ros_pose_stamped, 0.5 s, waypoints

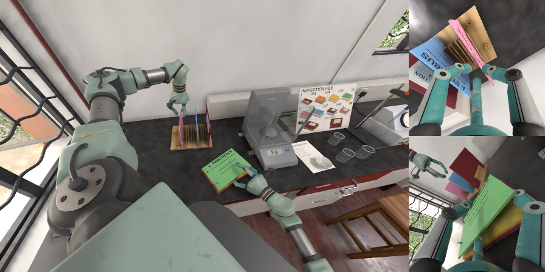R 470 182 935, 24 96 -10, 7 -12 -99, 76, tips 0 -18 153, 54 29 146, -49 33 148. L 454 587 1076, 1 16 -99, -75 66 10, 24, tips 0 20 146, 17 -10 147, -18 -10 147. Base. Head 43 45. Camera 85 59 1529, 51 48 -71, 68 -73 0
right_pose: {position: {x: 0.4698, y: 0.1819, z: 0.9350}, orientation: {x: -0.740, y: 0.055, z: -0.115, w: 0.661}}
right_gripper: {position: 0.0761}
right_thumb: {thumb_x: 0.0000, thumb_y: -0.0178, thumb_z: 0.1525}
right_index: {index_x: 0.0540, index_y: 0.0286, index_z: 0.1461}
right_middle: {middle_x: -0.0489, middle_y: 0.0333, middle_z: 0.1476}
left_pose: {position: {x: 0.4542, y: 0.5872, z: 1.0764}, orientation: {x: -0.408, y: 0.909, z: 0.069, w: 0.037}}
left_gripper: {position: 0.0239}
left_thumb: {thumb_x: 0.0000, thumb_y: 0.0196, thumb_z: 0.1465}
left_index: {index_x: 0.0174, index_y: -0.0097, index_z: 0.1469}
left_middle: {middle_x: -0.0178, middle_y: -0.0098, middle_z: 0.1467}
base: {forward: 0.0000, left: 0.0000, turn_left: 0.000}
head: {pan: 0.750, tilt: 0.787}

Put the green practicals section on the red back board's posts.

right_pose: {position: {x: 0.4656, y: 0.1672, z: 0.9346}, orientation: {x: -0.740, y: 0.054, z: -0.116, w: 0.661}}
right_gripper: {position: 0.0745}
right_thumb: {thumb_x: 0.0000, thumb_y: -0.0180, thumb_z: 0.1520}
right_index: {index_x: 0.0524, index_y: 0.0262, index_z: 0.1463}
right_middle: {middle_x: -0.0483, middle_y: 0.0330, middle_z: 0.1478}
left_pose: {position: {x: 0.4539, y: 0.5896, z: 1.0486}, orientation: {x: -0.409, y: 0.910, z: 0.065, w: 0.038}}
left_thumb: {thumb_x: 0.0000, thumb_y: 0.0193, thumb_z: 0.1459}
left_index: {index_x: 0.0171, index_y: -0.0097, index_z: 0.1468}
left_middle: {middle_x: -0.0174, middle_y: -0.0102, middle_z: 0.1471}
base: {forward: 0.0000, left: 0.0001, turn_left: 0.000}
